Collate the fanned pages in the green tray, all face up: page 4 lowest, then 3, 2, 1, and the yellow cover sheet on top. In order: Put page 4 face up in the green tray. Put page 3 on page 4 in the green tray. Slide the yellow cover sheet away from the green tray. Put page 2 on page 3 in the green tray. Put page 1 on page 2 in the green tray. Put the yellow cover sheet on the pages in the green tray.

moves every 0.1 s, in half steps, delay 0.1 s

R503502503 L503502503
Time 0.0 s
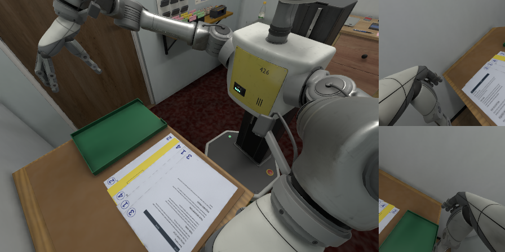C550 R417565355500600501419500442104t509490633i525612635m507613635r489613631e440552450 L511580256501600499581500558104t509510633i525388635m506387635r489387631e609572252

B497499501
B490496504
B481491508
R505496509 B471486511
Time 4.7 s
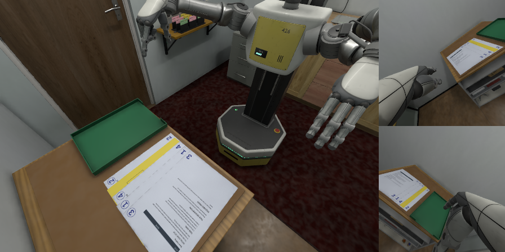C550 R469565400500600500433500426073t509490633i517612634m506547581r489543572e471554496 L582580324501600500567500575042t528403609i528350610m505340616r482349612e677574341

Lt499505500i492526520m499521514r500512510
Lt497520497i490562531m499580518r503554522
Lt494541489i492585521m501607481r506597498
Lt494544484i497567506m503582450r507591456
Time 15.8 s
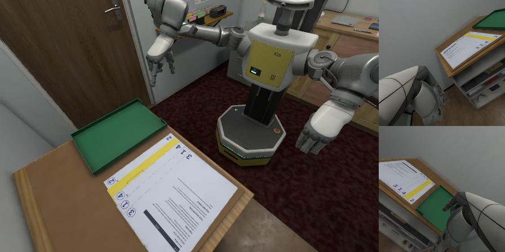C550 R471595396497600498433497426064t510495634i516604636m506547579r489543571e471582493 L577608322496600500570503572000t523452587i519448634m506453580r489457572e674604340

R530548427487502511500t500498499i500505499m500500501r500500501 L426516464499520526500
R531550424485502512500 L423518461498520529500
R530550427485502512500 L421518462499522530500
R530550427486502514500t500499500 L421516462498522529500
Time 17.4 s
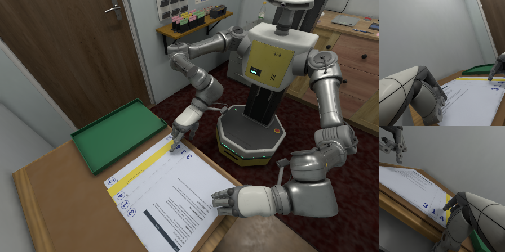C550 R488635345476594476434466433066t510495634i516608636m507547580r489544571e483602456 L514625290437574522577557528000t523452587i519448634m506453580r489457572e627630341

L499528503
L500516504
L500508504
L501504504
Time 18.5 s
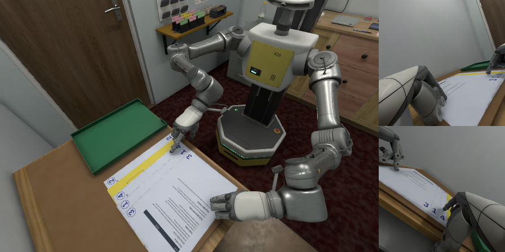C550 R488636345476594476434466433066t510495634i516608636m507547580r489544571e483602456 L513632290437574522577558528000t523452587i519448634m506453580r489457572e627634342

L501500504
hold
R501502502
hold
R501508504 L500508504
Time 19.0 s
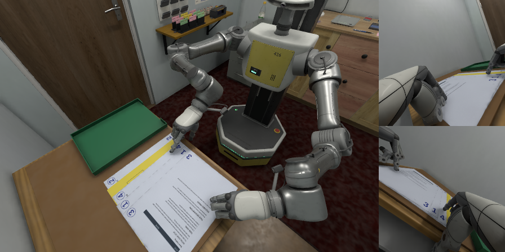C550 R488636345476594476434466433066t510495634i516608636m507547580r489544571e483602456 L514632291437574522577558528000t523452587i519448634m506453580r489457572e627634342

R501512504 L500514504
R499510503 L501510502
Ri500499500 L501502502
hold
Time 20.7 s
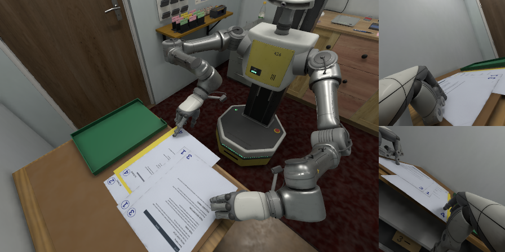C550 R490638366475593474434464434066t510495634i516609635m507547580r489544571e474603472 L514634291436574522577558528000t523452587i518448635m506453580r489457572e627634343

R504494509484500519500
R504494505488500513500
Ri500503499 Li500501499
Ri500506499
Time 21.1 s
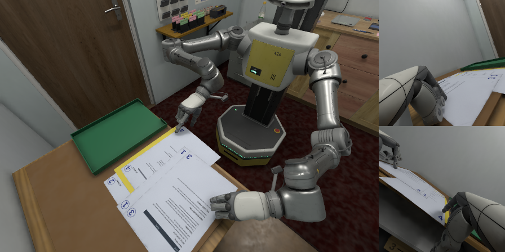C550 R490636367467588467438453437062t510495634i516600637m507547580r489544571e473603473 L514634291436574522577558528000t523452587i518448635m506453580r489457572e627635343

Ri500506499
Li501504499
R501500502 Li501505499
R502500499499502503500t500503500i500497500 Li501507498
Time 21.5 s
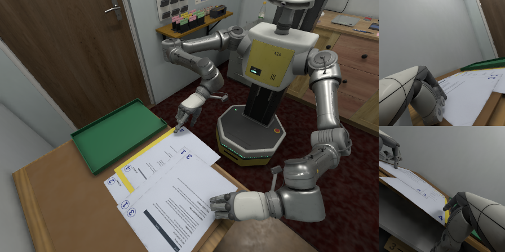C550 R490636367467588467438453437066t509495634i516607636m507547580r489544571e473603473 L514634291436574522577558528000t523452587i519448634m506453580r489457572e627635343

R505502496495502504500t501506500i500494500 Li501505498
R512504491490502508500t501509500i500491500
R518504485486504514500t502510500i500490500 Li500503498
R524504478484504519500t502510500i500490500
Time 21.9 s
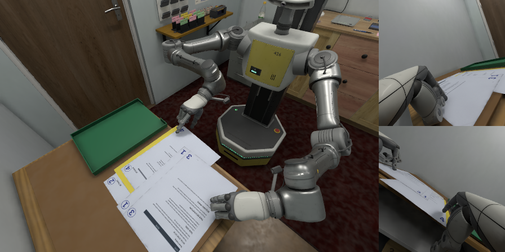C550 R491637365462585463439447441054t511503634i516599636m507547580r489544571e474604471 L513633291436574521577558528000t522453587i519450634m506453580r489457572e627634343

R526506477484504519500t502510500i500490500e522480457
R527506477483504517500t502510500i500490500e534424449
R527504477482502520500t502510500i500490500e554388434
R527502475482502520500t501509500i500490500e569388429 Li500502499
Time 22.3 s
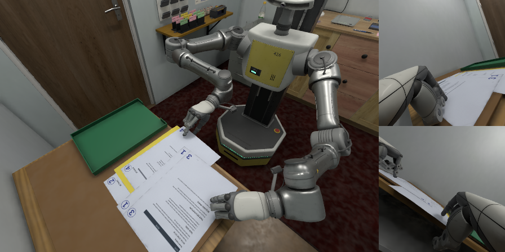C550 R497637359450573454446432450035t513515634i516585636m507547580r489544571e479598462 L513633291436574521577558528000t522453587i519450634m506453580r489457572e627635343

R526500473484502519500t501508500i500489499e582408424
R526500473486502518500t501507500i500489499e587432426
R526500473486502518500t501508500i500489500e587454430 Li500501499
R523502476487502516500t502509500i500496500e575472444
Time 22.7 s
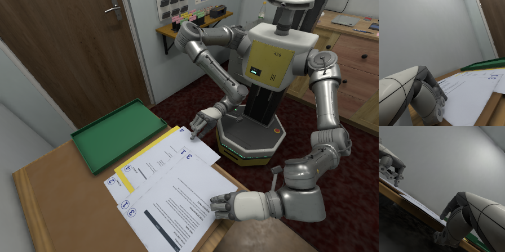C550 R502636352440558445457419460018t514525634i516572635m507547580r489544571e496578446 L513633291436574522577558528000t522453587i519450634m506453580r489457572e627635343

R518502485489502511500t501509500i500496500e555488460
R512494491494500507500t500503500i500497500e536486478
R506480498t500503500e529472491 Li500501500
R501472502t500505498i501494498e530458499
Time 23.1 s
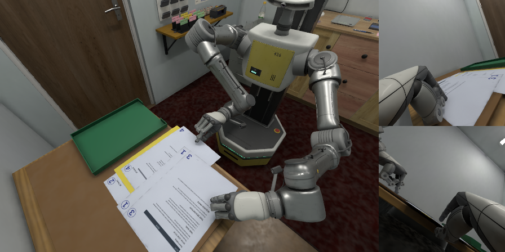C550 R505635349436550442463413466007t516533634i517567636m507547580r489544571e509573437 L513633291436574522577558528000t522453587i519451634m506453580r489457572e627635343

R501472502t500501500i500499500e530456501
R494478496t500502500i500498500e530464499 Li500501500
R482490486t500506498i501493498m500500498r500500498e526478494
R479498484t500500501i500501500m500500501r500500501e519490493 Li500501500
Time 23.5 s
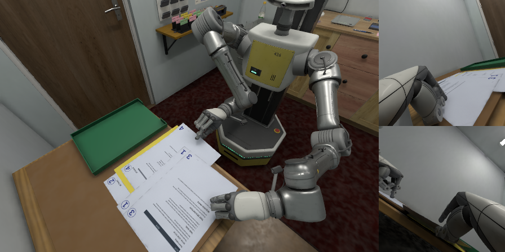C550 R504629348436550442464413466003t516536634i517564635m507547580r489544571e516564437 L514633291436574522577558528000t523452587i519449634m506453580r489457572e627635343

Rm500500501r500500501 Li500501500
Rt499496501
hold
hold
Li499500500
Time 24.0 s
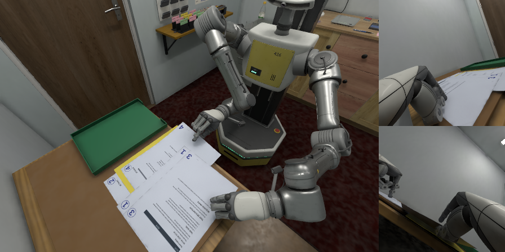C550 R502629346436550442463413466004t516535634i517565635m507547580r489544571e518563436 L514634291436574522577558528000t523452587i519449634m506453580r489457572e627635343

Li499500500
R499502503t500503500i500498500 Li499500500
Rt500504500i500496500 Li499500500
Rt500504500 Li499500500
Rt501504500i501496500 Li500499500
Rt501504500i501496500
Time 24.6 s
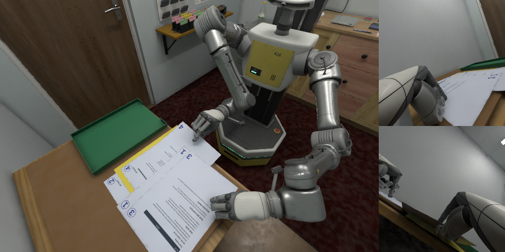C550 R502629346436550442463413466000t517539634i517561635m507547580r489544571e518563436 L514634291436574522577558528000t523452587i519449634m506453580r489457572e627635343

Ri500496500
Rt500504500i500496500
Ri500496500
Rt501505500i501495499 Li499497501
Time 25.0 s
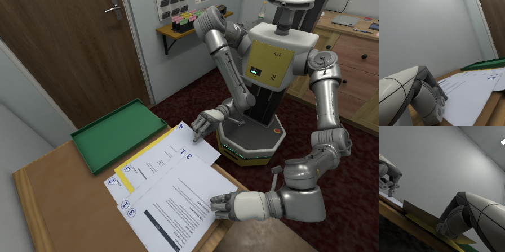C550 R502629346436550442463413466000t517542635i518558636m507547580r489544571e518563436 L514633291436574522577558528000t522452587i519450634m506453580r489457572e627635343

Rt501506499i501494498
Rt501507499i501494498 Li499497501
Rt501506498i501493498m500500499r500500499
Rt501510496i502488496m500500497r500500497
Rt502514495i503484495m500500496 L499504503
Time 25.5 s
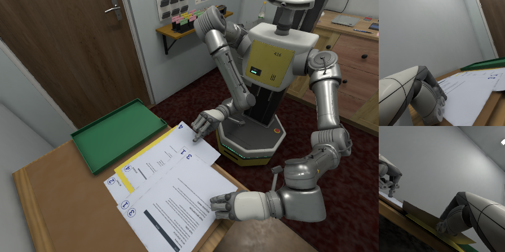C550 R502629346436550442463413466000t517543635i518559636m507547580r489544571e518563436 L514634291436574522577558528000t523452587i519448635m506453580r489457572e627635343

Rt502515495r500500497
Rt502515495m500500497r500500497
R502502506t501515495m500500497r500500497
R507504512499500498500t502515495m500500497r500500497
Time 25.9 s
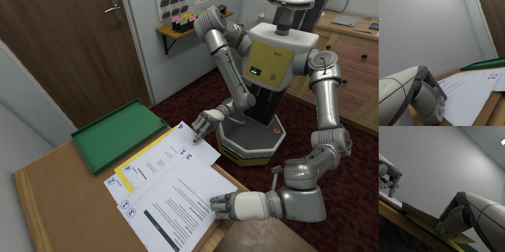C550 R502629346436550442463413466000t517542635i519557636m507547576r489544567e518563436 L514634291436574522577558528000t523452587i518448635m506453580r489457572e627635343

R514504527501500497500t502515495m500500497r500501497
R525506542505500496500t502515495m500500497r500501497
R527502549506500493500t502515495m500500497r500501497
R526490550505502492500t502515495m500500497
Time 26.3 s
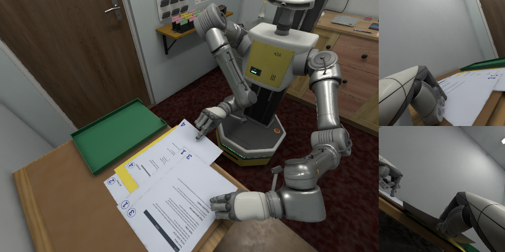C550 R505630351437552442462415464000t517542635i519557636m507547572r489545563e518560437 L514634291436574522577558528000t523452587i518448635m506453580r489457572e627635343

R519464544505502492500t502515495m500501497r500501498
R510434532508500493500t502515495
R502412521508500493500t502515495r500502499
R495400515507500491500t502515495 Li500499500
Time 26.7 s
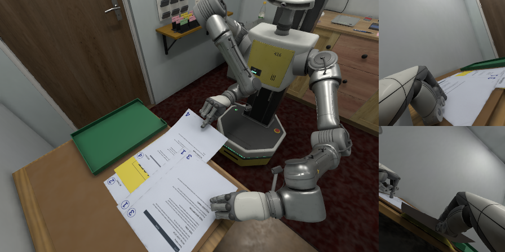C550 R510620361440559446457419460000t517542635i519557636m507548568r489546561e517546449 L514634291436574522577558528000t523452587i518448635m506453580r489457572e627635343

R490394508505500492500t502515495
R486392503504500494500t502515495
R484394498503500497500t502515495 Li500501500
R481394494t502515495
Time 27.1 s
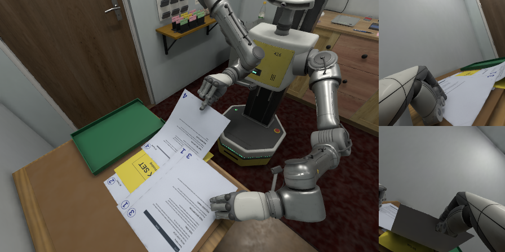C550 R508600362443564448453423457000t517542635i519557636m507548568r489547560e516536461 L514634291436574522577558528000t523452587i519447634m506453580r489457572e627635343

R479394491t502515495 L499500503
R479394491t502515495 L499496503
R476400492t502515495 L501486504
R468408495t502515495 L506474504497500499500
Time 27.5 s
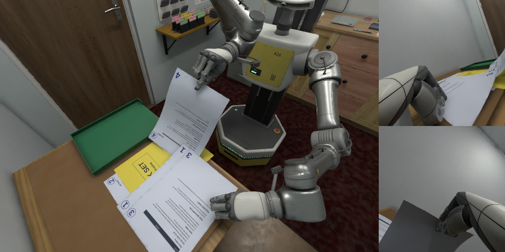C550 R504576360443565449452424457000t517542635i519557636m507548568r489547560e516529472 L513633291437574522577557528000t523452587i519449634m506453580r489457572e626634343

R454424498t502515495 L511462506494504496500
R434450506500500500500t502515495 L516454509492506490500
R414476511t502515495e467514525 L525450510488508485500
R399494515499500498500t502515495e461520526 L532448511484512480500
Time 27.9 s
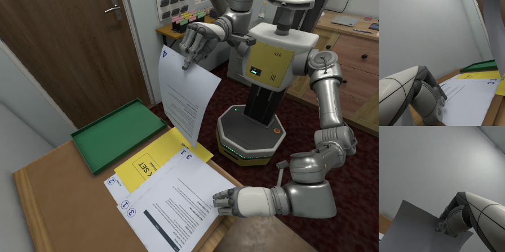C550 R491559359443565449452424456000t517542635i519557636m507548568r489547560e511529481 L517624291441578520580555523000t523452587i519448634m506453580r489457572e628627340

R393502517t502515495 L537446514481514477500
R391504518499500498500t502515495 L540444515481514477500
R391504518t502514495 L539446513481514477500
R393506517502500499500t502514495 L537446514481514477500
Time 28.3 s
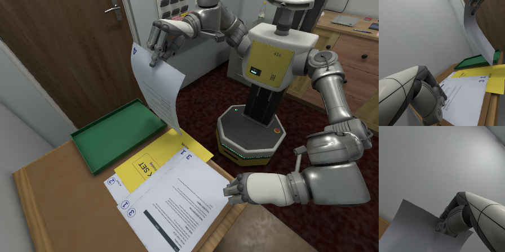C550 R471559361444566450451425456000t517542635i519557636m507548568r489547560e504533485 L524615293454588514589545510000t523452587i519448634m506453580r489457572e630618339

R393506517t502515495 L535450514483512477500
R394504519499500498500t502515495 L533454513485510478500
R398504518499498498500t502515495 L528464511487508483500
R406504517t502515495e478526493 L518476508492506490500e493462503
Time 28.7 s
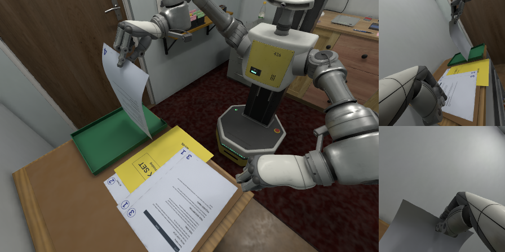C550 R444560365445568451450426455000t517542635i519557636m507548568r489547560e494541489 L533603295472596504596528495000t523452587i519448634m506453580r489457572e630604338

R425504511500500500500t502515495e485522489 L510488505495504493500
R452500508t502515495
R474500506t502515495
R491500505t502515495
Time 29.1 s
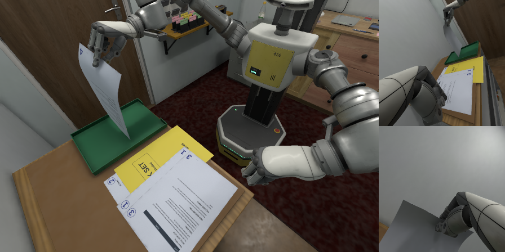C550 R429561367446568451449427454000t517542635i519557636m507548568r489547560e491545488 L535600296476597502597524492000t523452587i519448634m506453580r489457572e630601338

Rt502515495
Rt502515495
R503502501t502515495
Rt502515495
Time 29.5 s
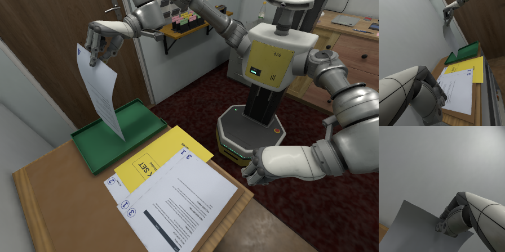C550 R428560367446568451450427454000t517542635i519557636m507548568r489547560e491545489 L535600296476597502597524492000t523452587i519448634m506453580r489457572e630601338

Rt502515495
R503502503t502515495
R505504502t502515495
Rt502515495 L501502502
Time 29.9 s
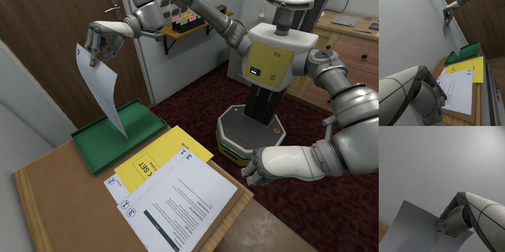C550 R429561367446568451450427454000t517542635i519557636m507548568r489547560e491545488 L535600296476597502597524492000t523452587i519448634m506453580r489457572e630601338

Rt502515495
R501500502t502515495
Rt502515495
Rt502515495
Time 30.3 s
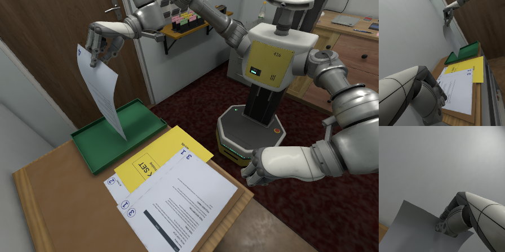C550 R429561367446568451450427454000t517542635i519557636m507548568r489547560e491545488 L535601296476597502597524492000t523452587i519448634m506453580r489457572e630601338

Rt502515495
Rt502515495
Rt502515495
Rt502515495
